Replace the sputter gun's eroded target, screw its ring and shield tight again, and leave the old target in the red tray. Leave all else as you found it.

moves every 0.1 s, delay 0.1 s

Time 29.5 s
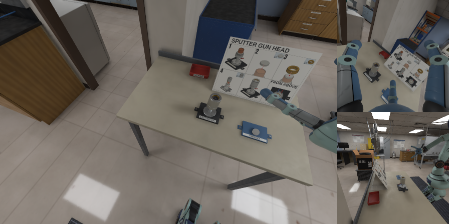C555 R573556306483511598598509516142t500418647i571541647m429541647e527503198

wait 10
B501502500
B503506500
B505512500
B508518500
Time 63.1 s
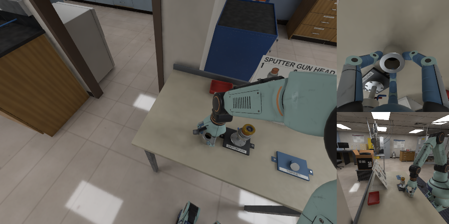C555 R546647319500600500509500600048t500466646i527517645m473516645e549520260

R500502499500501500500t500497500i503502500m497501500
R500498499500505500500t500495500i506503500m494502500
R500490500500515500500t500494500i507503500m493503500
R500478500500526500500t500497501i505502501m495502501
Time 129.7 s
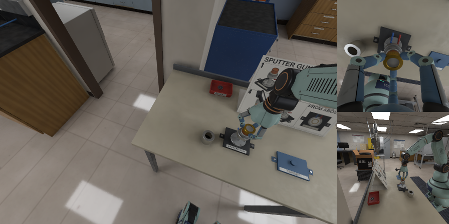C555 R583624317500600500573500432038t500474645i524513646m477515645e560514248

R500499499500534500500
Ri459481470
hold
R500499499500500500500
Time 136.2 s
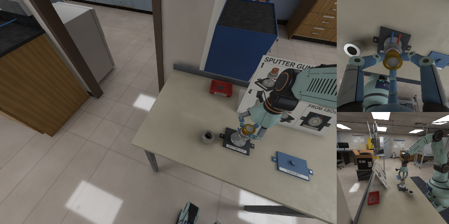C555 R583624317500600500573500432038t500472645i523514645m477514645e560514248

R500499500500533500500
R500499500501512500500
R500499500501502500500
hold
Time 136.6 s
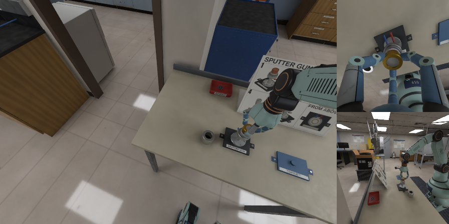C555 R583624317500600500530500405038t500472645i523514645m477514645e560514248

Rt500524489i470482481m530482481
R500499500500499500500t500509497i489493496m511493496
R500499500500497500500t500499500i501500500m499500500
R500500500500492500500t500497500i502501500m498501500
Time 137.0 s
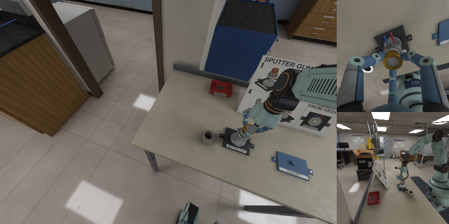C555 R583624317500600500531500405041t500471646i524515646m476514646e560514248

R500500500500484500500t500497500i503502500m498502500
R500500500500466500500
R500500500500450500500m499501500
R500500500500442500500i502500500m498501500
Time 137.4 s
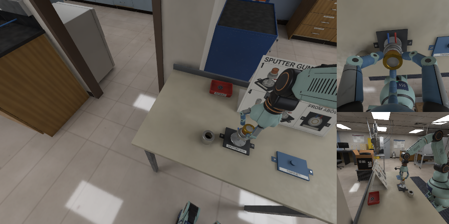C555 R583624317500600500564500424046t500468645i527517646m474516646e560514248

R500500500500441500500t500498500i503501500m497502500
R500500500500441500500t500497501i503501501m497502501
R500500500500442500500
R500500500500441500500
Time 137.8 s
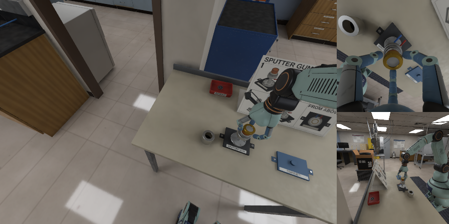C555 R583624317500600500600500502052t500466646i529517646m471517646e560514248

R500500500500442500500i501500500m499500500
R500500500500442500500
R500500500500441500500
R500500500500441500500
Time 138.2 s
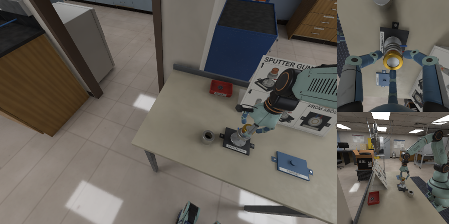C555 R583624317500600500561500579054t500465646i531517646m470518647e560514248

R500500500500441500500
R500500500500441500500
R500500500500441500500
R500500500500441500500
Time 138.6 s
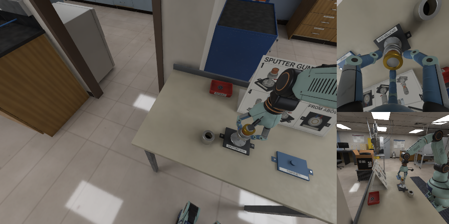C555 R583624317500600500476500597054t500465646i531517646m470518647e560514248

R500500501500442500500
R500500501500442500500
R500500500500440500500
R500500499501440500500
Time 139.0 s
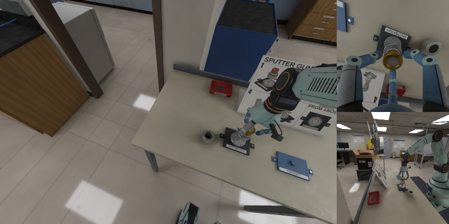C555 R583624317500600500409500542054t500465646i531517646m470518647e560514248

R500500500501445500500
R500500500500467499500
R500500500500488499500
hold
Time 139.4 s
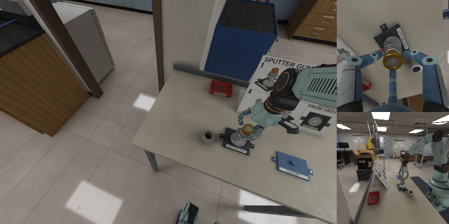C555 R583624317500600500402500480054t500465646i531518646m470518647e560514248

R500500500
Rt500505500i495497500m504498500
R500500500500501500500i491495500
R500500500500502500500t500505500i496498500m504498500
R500500500500502500500t500505500i496498500m504498500
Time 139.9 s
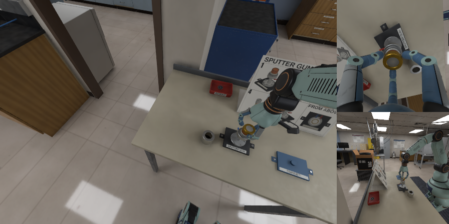C555 R583624317500600500402500480045t500469646i526515647m473516646e560514248

R500500500500504500500t500502500i500501500m504498500
R500500500500509500500i499500500m500499500
R500500500500516500500t500514495i482490492m516490493
R500500500500531500500t500527487i467481480m531481481
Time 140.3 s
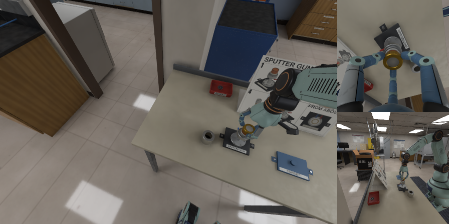C555 R583624317500600500401500487043t500471647i526515647m475516647e560514248

R500500500500545501500t500535480i459476468m540476469
R500500500500551501500t500533481i460477470m539476470
R500499500500553500500m538476471
R500499500500553500500t500532482
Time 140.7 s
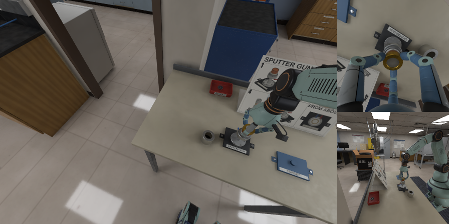C555 R583625317500600500411500546038t500473646i523513646m477515646e560514248

R500499500500553500500m538475471
R500499500500554500500
R500499500500552501500
R500499500500553501500
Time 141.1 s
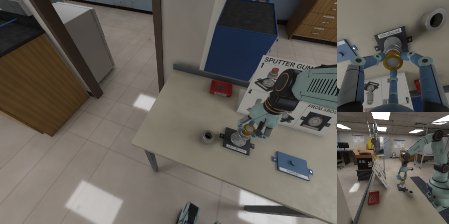C555 R583625317500600500471500596038t500473646i523513646m477515646e560514248

R500499500500552500500
R500499500500553500500
R500499500500553500500
R501499500500553500500m538474470
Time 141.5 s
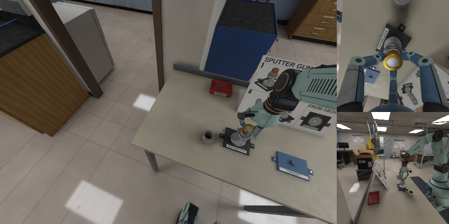C555 R583625317500600500549500587038t500473646i523513646m477515646e560514248

R500499500500552501500
R500499500500553501500
R500499499500552500500
R500499499500543500500
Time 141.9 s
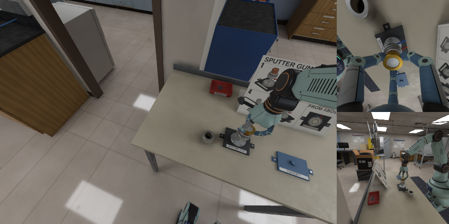C555 R583625317500600500599500516038t500473646i523513646m476515646e560514248

R500499499500536500500
R500499499500529500500
R500499499500524500500
R500499499500523500500
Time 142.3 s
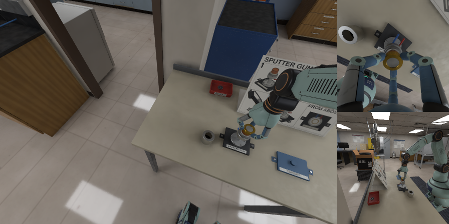C555 R583625317500600500594500465038t500473646i523513646m477515646e560514248

R500499500500523500500i460479470m537474471
R500499500500523500500
R500499500500523500500
R500499500500523500500i459480470m536472471
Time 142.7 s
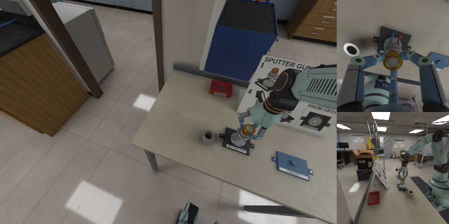C555 R583625317500600500579500439038t500473646i524512646m477516646e560514248

R500499500500522500500
R500499500500517500500
R500499500500512500500i457484470m535473471
R501499500500509500500i456486470m533472472
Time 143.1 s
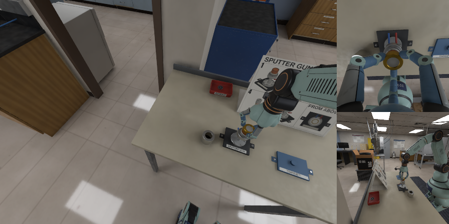C555 R583625317500600500557500418038t500473646i526509646m478516646e560514248

R500500500500496500500
Ri455488470m531469472
hold
hold
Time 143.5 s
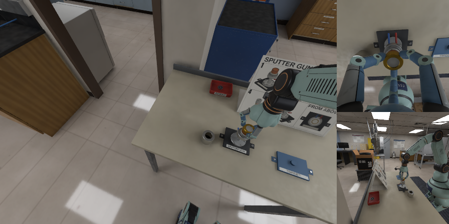C555 R583625317500600500558500419038t500474645i526510646m478516646e560514248

hold
Rt500517493i475490488m520485489
R500499500500501500500t500501500i499500500m501500500
R500499500500500500500t500498500i501501500m498501500
R500498500500498500500t500496500i502502500m497501500
R500494500500490500500t500490500i508506500m490504500
R499488500500479500500t500485500i511511500m486505500
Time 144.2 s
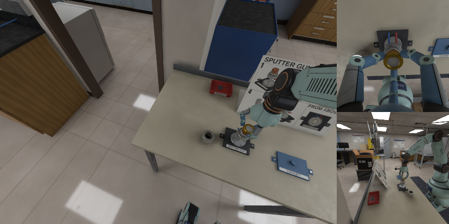C555 R583624317500600500559499419044t500470646i529511646m476517646e560514248

R493481500500467500500t500490500i508509500m489504500
R485478500500457500500i503505500
R471483501500453500500m498500500
R459492502500452500500
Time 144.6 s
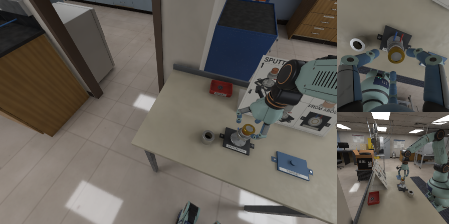C555 R579617317501600500590499455069t500457646i538521647m463522646e558511244

R454501502499452500500
R454507502499452501500
R457516502500452501500
R462524502500453501500
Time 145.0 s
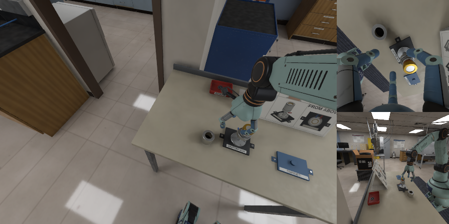C555 R558617318501600500593499536070t500457646i537521647m463522646e552510244

R471530502500453501500
R480532501500452501500
R489530500500452501500
R495525500501454501500
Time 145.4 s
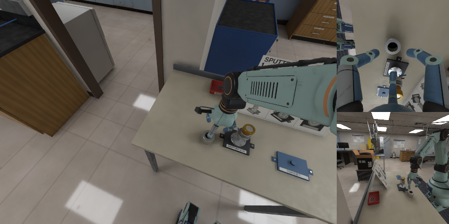C555 R546630319500600500546500589070t500457646i537521647m463521646e549514251

R498518500501461500500
R500511500500472500500
R500506500500484500500
hold
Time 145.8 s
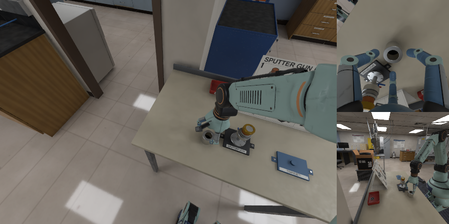C555 R546637319500600500498500600070t500457646i537521647m463521646e549516254

hold
hold
R500508500
R501517501
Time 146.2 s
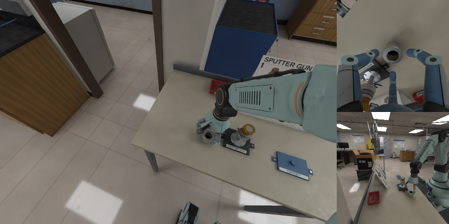C555 R546637319500600500494500600070t500457646i537521647m463521646e549516254

R501520501
R500519500
R500516499
R500511500
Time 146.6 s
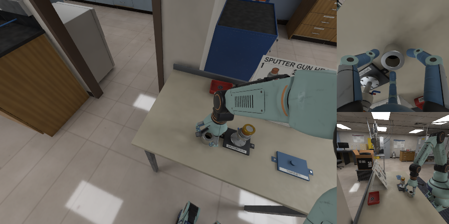C555 R546645319500600500494500600070t500457646i537521647m463521646e549519259

R500506500
hold
hold
hold
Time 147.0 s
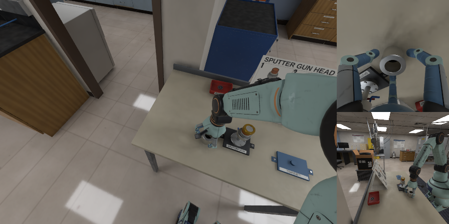C555 R546648319500600500494500600070t500457646i537521647m463521646e549520261

Rt500511500i490495500m510494500
Rt500504500i494497499m506497500
Rt500516496i479488493m520489494
Rt500504500i496498500m504498500
